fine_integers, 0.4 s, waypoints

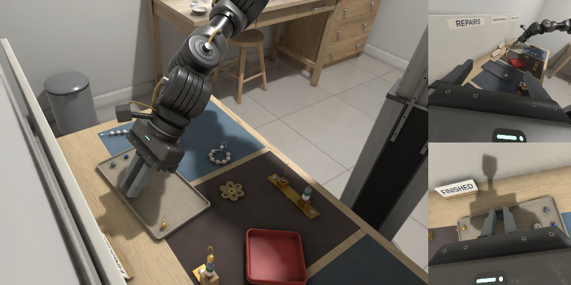R 610 -377 35, 60 -14 -79, -21 -98 1, 17. L 604 259 214, 24 -94 -24, -97 -23 -7, 110. Base. Camera 842 -10 507, -61 -46 -65, -63 77 4
60997,-37733,3458,28857,-3093,9909,1664,60433,25882,21385,15574,-12975,12919,11000,0,0,0

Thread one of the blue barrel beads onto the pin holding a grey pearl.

61042,-37699,2064,28994,-2996,9979,1664,60472,25874,21312,15572,-12974,12920,11000,16,-1,0
